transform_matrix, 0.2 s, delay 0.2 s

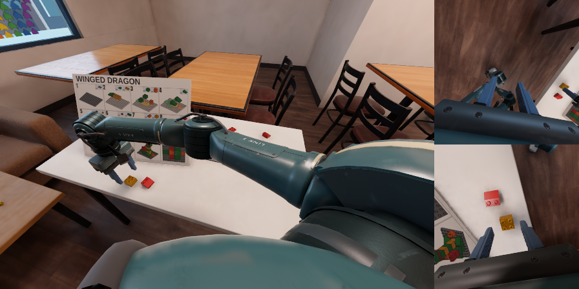R 537 83 60, -1 0 -100, -61 79 1, 54. L 307 338 246, 0 0 -100, 82 -58 0, 40. Base. Head -30 44. Camera 101 -40 505, 63 -36 -69, -50 -87 0
right matrix: -0.789 -0.615 -0.011 0.537 -0.615 0.789 0.000 0.083 0.009 0.006 -1.000 0.060; gripper: 0.054
left matrix: 0.579 0.815 0.000 0.307 0.815 -0.579 -0.002 0.338 -0.001 0.001 -1.000 0.246; gripper: 0.040
base: 0.000 0.000 0.000
head: -0.522 0.760

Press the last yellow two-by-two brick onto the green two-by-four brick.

right matrix: -0.787 -0.617 -0.004 0.540 -0.617 0.787 0.006 0.087 0.000 0.007 -1.000 0.051
left matrix: 0.579 0.815 0.000 0.307 0.815 -0.579 -0.002 0.337 -0.002 0.001 -1.000 0.246
head: -0.521 0.760
